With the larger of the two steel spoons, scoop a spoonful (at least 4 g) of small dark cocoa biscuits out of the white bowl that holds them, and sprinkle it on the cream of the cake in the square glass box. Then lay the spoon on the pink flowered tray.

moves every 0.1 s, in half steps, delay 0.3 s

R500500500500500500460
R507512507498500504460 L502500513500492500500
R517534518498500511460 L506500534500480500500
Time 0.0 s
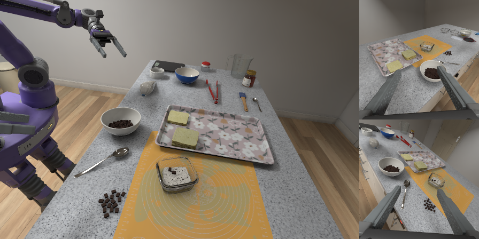C534 R425571343574544552565475428080e335517401 L440568460562538432430488430080e310523456

R526556528495502518465 L507500550500470500500
R533572538492502524500 L509500557500466500500
R537582545492502527500 L508500559500464500500
R540584546492502527500 L509500561500464500500
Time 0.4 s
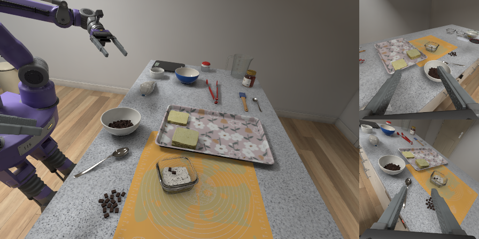C534 R427576345571548551566478428046e334517400 L441568465568538438437488423080e309524454

R539584544492502527500 L508500559500464500500
R539582544492502527500 L508500559500464500500
R539582544492502527500 L507500560500464500500
R538580542492502527500 L507500560502464499500
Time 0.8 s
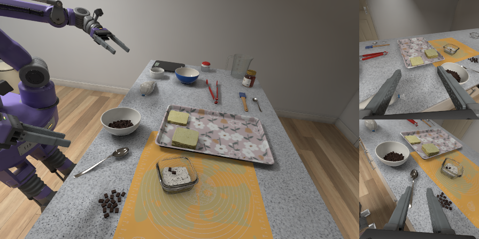C534 R435593355561564547569487429032e333516397 L443568477582538457459488410080e306528449

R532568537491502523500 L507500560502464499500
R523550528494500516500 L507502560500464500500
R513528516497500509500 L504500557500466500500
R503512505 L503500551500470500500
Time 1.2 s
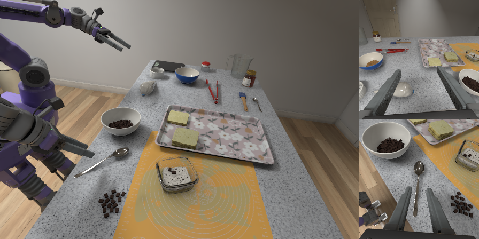C534 R443609363549576543570496428032e338516390 L444568489590538477481488403080e302531446

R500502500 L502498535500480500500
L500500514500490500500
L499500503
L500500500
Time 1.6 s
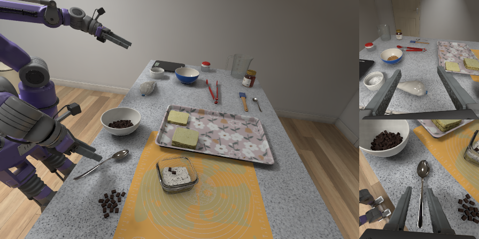C534 R446616367543581541569500428032e343517387 L446568502592538501506488401080e300531446

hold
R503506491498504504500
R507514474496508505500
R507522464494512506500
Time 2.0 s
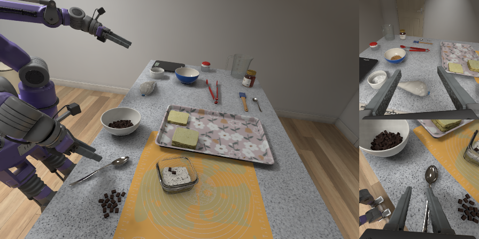C534 R446616367543581541569500428032e343517387 L446568503592538504509488401080e300532447

R508528461493512507500
R506528472493508507500
R504526488494504506500
R501522497494502506500
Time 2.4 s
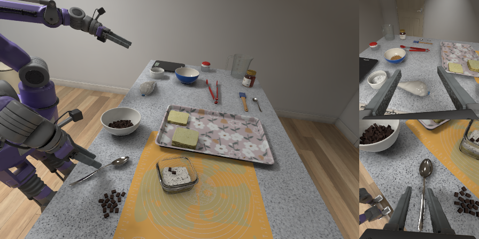C534 R447620361542583536565500424032e345517385 L446568503592538504509488401080e300532447

R500520500494500506500
R501514502
hold
hold
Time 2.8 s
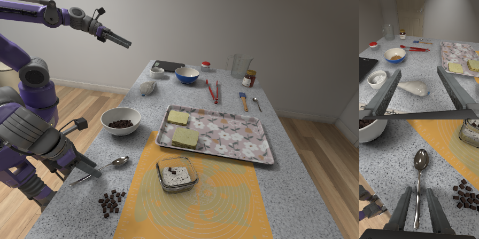C534 R448625358539586531562500422032e349518383 L446568503592538504509488401080e300532447

R500500500500500500468
hold
hold
hold
hold
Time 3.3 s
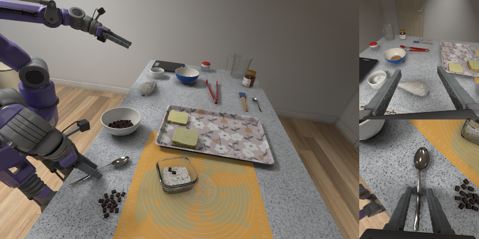C534 R448626358538587530563500422032e350518383 L446568503592538504509488401080e300531447

hold
hold
R501484504497498502500
R503460512493496504500
R509438528487490506500
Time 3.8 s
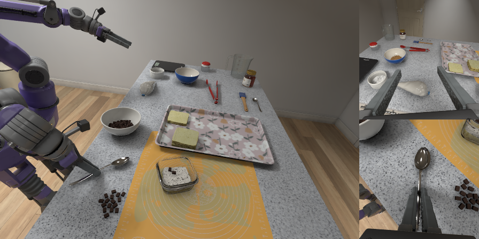C534 R448626358538587530563500422007e350518383 L446568503592538504509488401080e300532447

R514426546481482510500
R517422554474478512500
R518422553473478513500
R517432547473478513500
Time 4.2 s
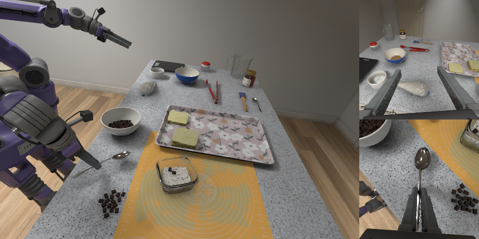C534 R449621360535589528564499424007e346517385 L446568503592538504509488401080e300532447

R514444539474478515500
R512456533476478514500
R510462529476478514500
R507468524473478513500
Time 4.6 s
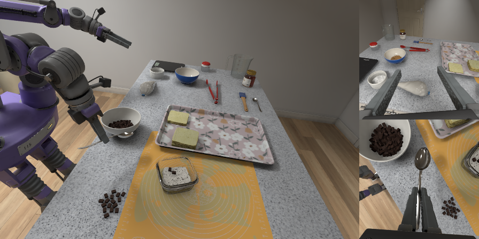C534 R453603372520597513578492437007e342517387 L446568503592538504509488401080e300532447

R507472522473478513500
R506474520474478515500
R507476517474478515500
R507478517473478513500
